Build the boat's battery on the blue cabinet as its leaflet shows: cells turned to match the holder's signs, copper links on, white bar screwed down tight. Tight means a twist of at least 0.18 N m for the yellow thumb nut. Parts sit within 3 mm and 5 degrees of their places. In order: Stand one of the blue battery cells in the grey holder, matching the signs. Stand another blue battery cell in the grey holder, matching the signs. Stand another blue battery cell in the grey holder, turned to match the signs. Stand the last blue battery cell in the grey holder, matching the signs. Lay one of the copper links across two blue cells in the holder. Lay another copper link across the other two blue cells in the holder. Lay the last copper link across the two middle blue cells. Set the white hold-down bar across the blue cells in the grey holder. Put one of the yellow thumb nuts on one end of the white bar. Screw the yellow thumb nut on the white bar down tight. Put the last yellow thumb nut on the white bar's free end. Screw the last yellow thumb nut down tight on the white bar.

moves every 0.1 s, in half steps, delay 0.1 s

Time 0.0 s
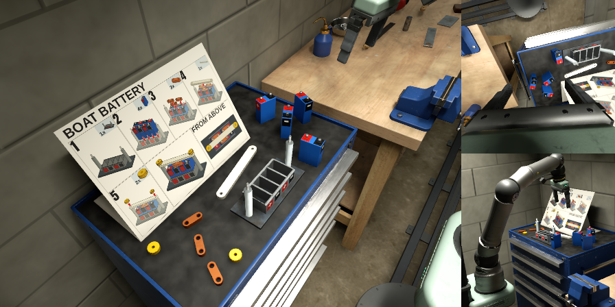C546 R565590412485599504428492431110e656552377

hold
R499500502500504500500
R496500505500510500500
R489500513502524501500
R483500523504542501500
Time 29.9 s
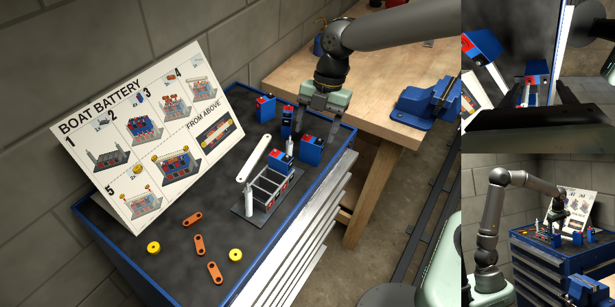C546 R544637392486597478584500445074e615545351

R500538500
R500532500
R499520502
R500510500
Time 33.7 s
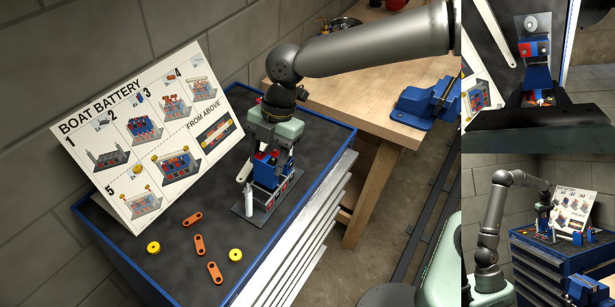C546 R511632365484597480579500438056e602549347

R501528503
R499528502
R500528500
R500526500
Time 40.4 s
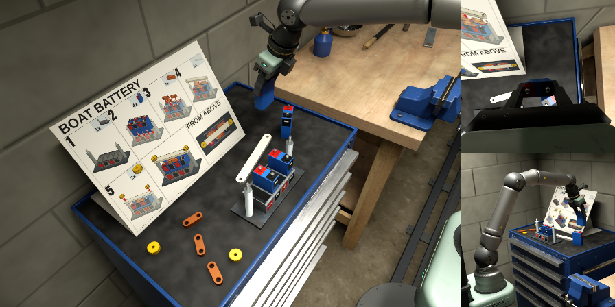C546 R514619424473594519559500581056e604553363

R484486400500434500500
R485498403500434500500
R486498401500434500500
R486498401500434500500
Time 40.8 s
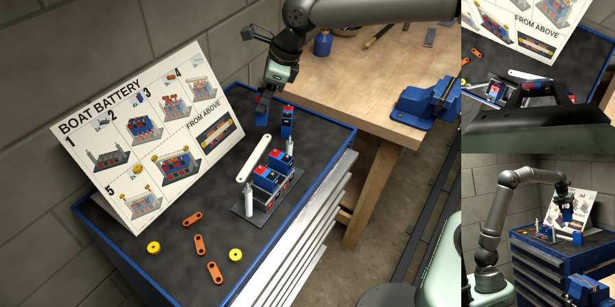C546 R510616399467594502505499600056e610548358

R487500403500434500500
R488500401500432500500
R488498401500434500500
R489500402500434500500
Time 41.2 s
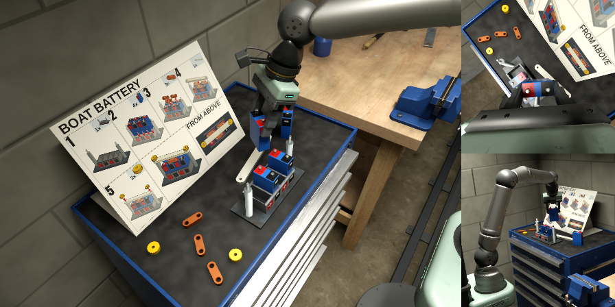C546 R508616380469594488461499592056e611548357

R488502406497436501500
R491508422498448499500
R496516443500460500500
R499520470500478500500
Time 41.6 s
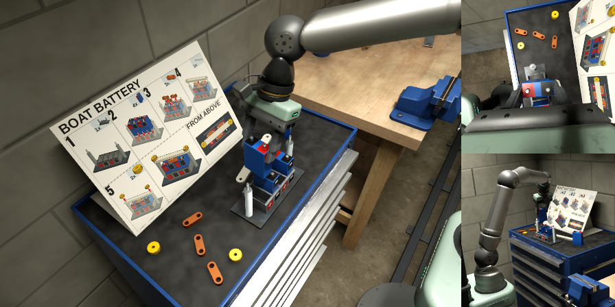C546 R506618361478594475425500566056e608549357

R499516491
hold
R500500500499500502500
hold
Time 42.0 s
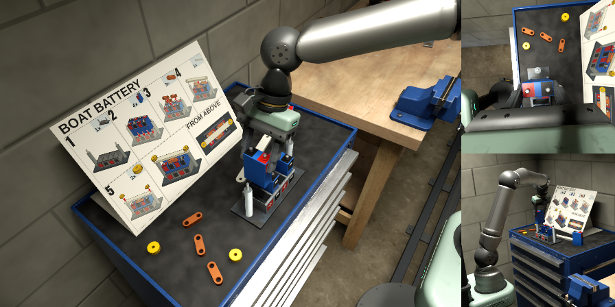C546 R506621358479594474421500562056e606550358

R500498500500500500500
R500500500
R501510503
R503522503
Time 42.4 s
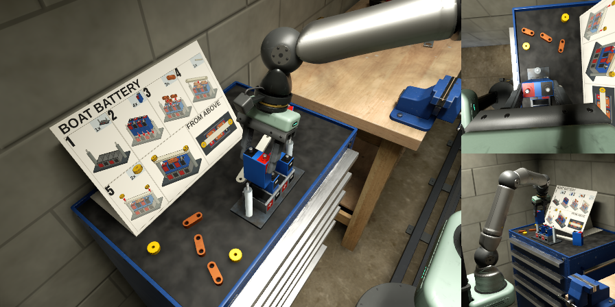C546 R506621358479594474421499561056e606550358

R502540501499498497500
R502552501
R499550502e491512518
R502540501
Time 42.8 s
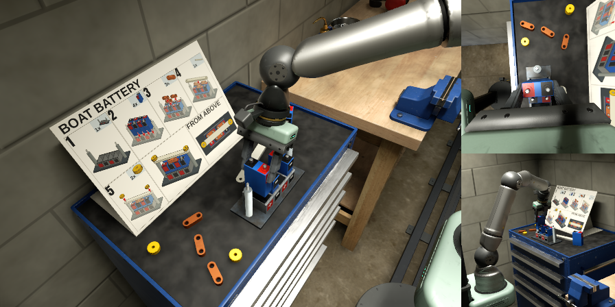C546 R506631359480594473421501561056e604551360

R502534501
R500530500
R500532500
R500530500
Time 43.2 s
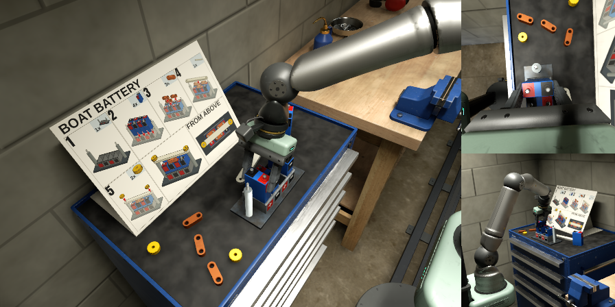C546 R506639359480594473421501561056e603553363

R500522500
R500516500
R500508500
hold
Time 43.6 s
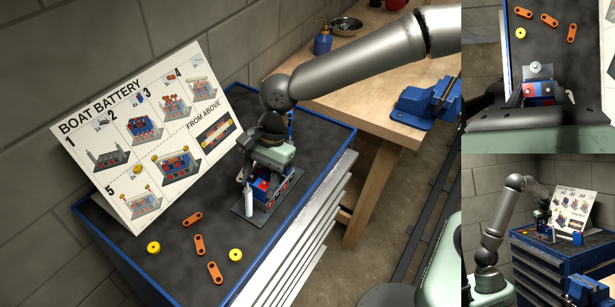C546 R506644359480594473421501561056e601554364

hold
R500500500500500500510
R500500500500500500509
hold
hold
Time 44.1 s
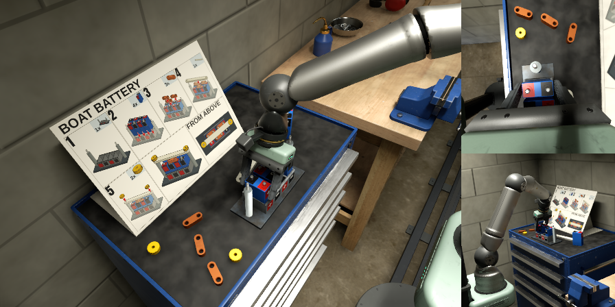C546 R506644358480594473421501561065e601554364

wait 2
R502492501
R502478501
R501452503500502500500
R502432507500504500500
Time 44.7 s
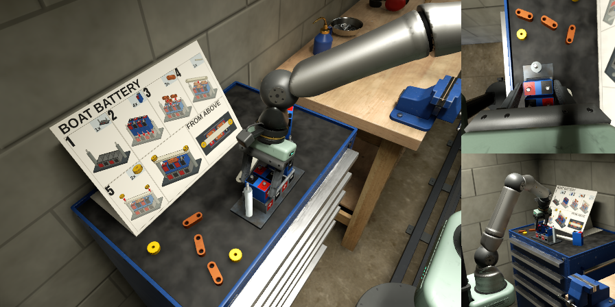C546 R506640359480594473421501561065e602554363

R510428529501514498500
R520438554501528498500
R530462580503542499500
R537484597503550499509
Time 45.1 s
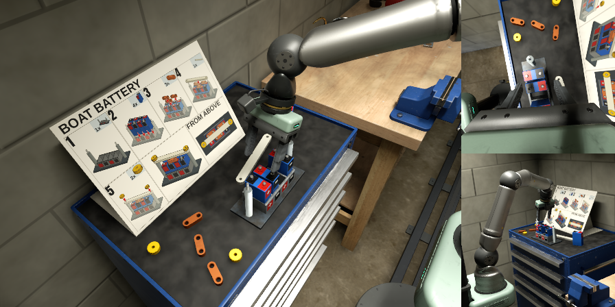C546 R510625370476595479435500576065e610549359

R539496606501554496500
R543500608501554496500
R542502605503554497500
R542500605501554496500
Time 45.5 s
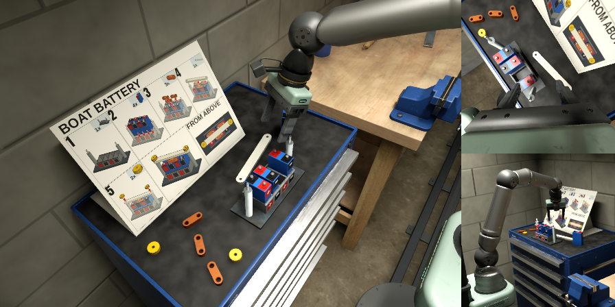C546 R518625391472595489466501594074e614548359

R543502608501554496500
R542508605501552496500
R539522591501546496500
R532536576500540496500
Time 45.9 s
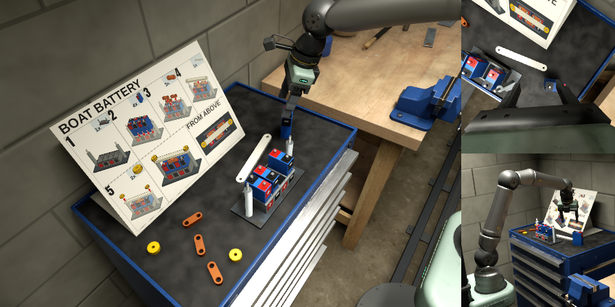C546 R527626414473596501506500600074e615548362

R521534548499526497500
R509522522500510500500
R502510505
hold
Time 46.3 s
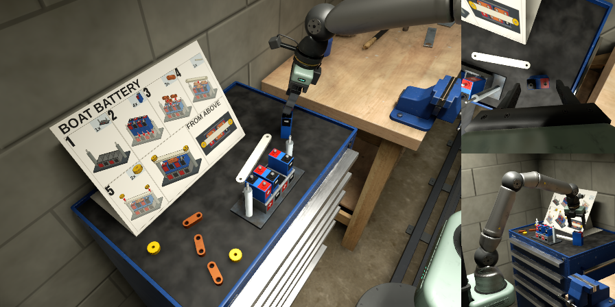C546 R531632423475597505522501597074e613550365

hold
R500500500
hold
R500502500
R499508497502502501500
R499518497
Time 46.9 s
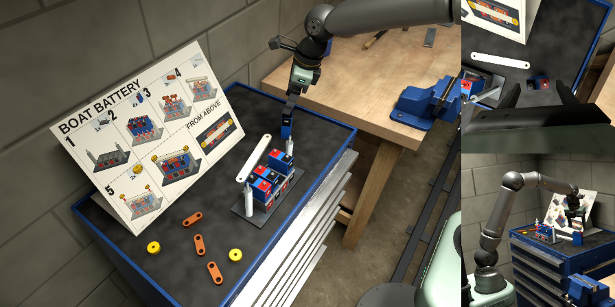C546 R531633423475597505522501598074e613550366

R501528498
R499536502
R500540500
R500536500
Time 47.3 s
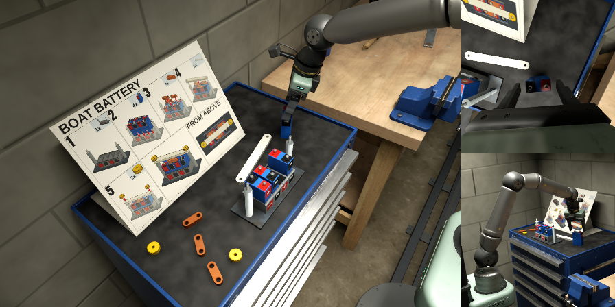C546 R531638423475597506523500597074e612551366

R500532500
R500522500
R500510500
hold
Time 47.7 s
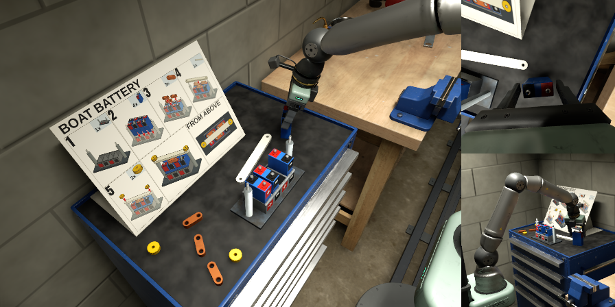C546 R531646423475597506523500597074e611552368

hold
R500500500500500500460
R500500500500500500460
R500500500500500500460
